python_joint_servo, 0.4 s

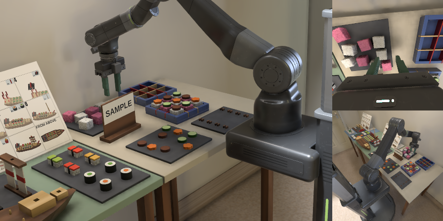R joints -12 62 52 0 65 12, 726 76 95, 0 0 -100, 0 -100 0, 46. Torso joints 491. Base. Camera -762 1358 800, 64 -67 -38, -74 -67 -6
arm.servo_j([-0.212, 1.088, 0.914, -0.002, 1.134, 0.217])
arm.gripper.move(0.046)
torso.move(0.491)
base.move(0.000, 0.000, 0.000)

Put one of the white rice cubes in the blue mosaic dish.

arm.servo_j([-0.247, 1.101, 0.935, -0.001, 1.099, 0.252])
